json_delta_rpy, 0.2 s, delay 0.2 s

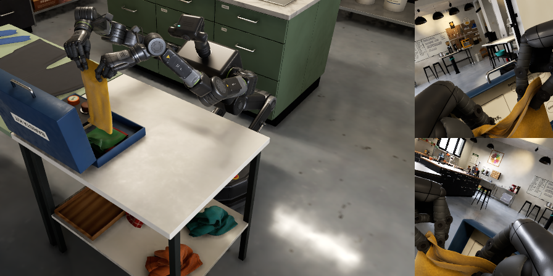R 751 -90 324, 31 44 -84, 83 30 47, 0, tips 16 38 126, 24 53 126, 6 50 127, -10 43 56, -22 42 51. L 751 -8 310, 34 -46 -82, -86 20 -47, 0, tips 13 -38 125, 26 -48 125, 5 -51 125, -10 -43 56, -22 -42 51. Base. Camera 1582 1031 1044, -65 -45 -61, -59 81 3

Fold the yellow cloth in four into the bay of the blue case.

{"right": {"position": {"x": 2.3, "y": 0.0, "z": -0.5}}, "left": {"position": {"x": 3.1, "y": 0.0, "z": -0.4}}}
